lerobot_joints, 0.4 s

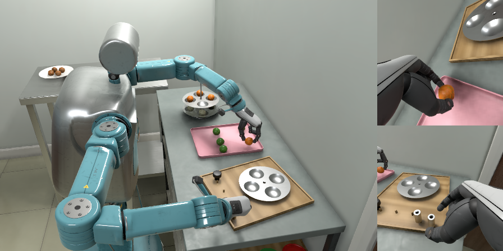R joints 104 106 -95 112 125 -46 2, 430 -407 80, 0 62 -79, 100 0 0, 26, tips 15 18 124, 15 75 126, 6 43 75. L joints 103 13 -91 81 65 -60 45, 618 -31 44, 0 0 -100, -86 50 0, 16, tips 15 -24 124, 16 -67 125, 7 -44 68. Torso joints 195. Base. Camera 211 -1045 793, 13 83 -54, 99 -16 -2
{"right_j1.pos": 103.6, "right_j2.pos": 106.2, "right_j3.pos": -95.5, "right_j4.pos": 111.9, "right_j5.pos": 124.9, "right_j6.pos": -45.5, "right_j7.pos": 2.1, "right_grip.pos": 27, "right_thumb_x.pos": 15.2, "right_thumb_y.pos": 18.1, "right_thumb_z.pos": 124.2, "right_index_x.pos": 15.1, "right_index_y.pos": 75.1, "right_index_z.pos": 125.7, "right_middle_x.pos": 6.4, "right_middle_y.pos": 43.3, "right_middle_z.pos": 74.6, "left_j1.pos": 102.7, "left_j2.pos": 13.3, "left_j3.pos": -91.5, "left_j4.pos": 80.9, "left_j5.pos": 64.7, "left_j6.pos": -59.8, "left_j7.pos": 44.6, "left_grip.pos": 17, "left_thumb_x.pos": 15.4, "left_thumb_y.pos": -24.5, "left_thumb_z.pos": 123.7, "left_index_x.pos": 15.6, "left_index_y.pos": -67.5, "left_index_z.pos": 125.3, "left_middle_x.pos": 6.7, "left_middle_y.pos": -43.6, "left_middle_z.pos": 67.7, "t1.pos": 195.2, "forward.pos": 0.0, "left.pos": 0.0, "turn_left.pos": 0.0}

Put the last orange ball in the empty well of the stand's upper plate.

{"right_j1.pos": 103.6, "right_j2.pos": 106.3, "right_j3.pos": -95.3, "right_j4.pos": 111.9, "right_j5.pos": 124.9, "right_j6.pos": -45.6, "right_j7.pos": 2.2, "right_grip.pos": 27, "right_thumb_x.pos": 15.1, "right_thumb_y.pos": 18.4, "right_thumb_z.pos": 124.1, "right_index_x.pos": 15.0, "right_index_y.pos": 75.2, "right_index_z.pos": 125.7, "right_middle_x.pos": 6.4, "right_middle_y.pos": 43.3, "right_middle_z.pos": 74.2, "left_j1.pos": 107.8, "left_j2.pos": 26.5, "left_j3.pos": -89.2, "left_j4.pos": 97.0, "left_j5.pos": 68.8, "left_j6.pos": -64.7, "left_j7.pos": 45.7, "left_grip.pos": 2, "left_thumb_x.pos": 16.0, "left_thumb_y.pos": -29.8, "left_thumb_z.pos": 122.6, "left_index_x.pos": 16.2, "left_index_y.pos": -62.0, "left_index_z.pos": 123.8, "left_middle_x.pos": 6.7, "left_middle_y.pos": -44.7, "left_middle_z.pos": 64.1, "t1.pos": 194.7, "forward.pos": 0.0, "left.pos": 0.0, "turn_left.pos": 0.0}
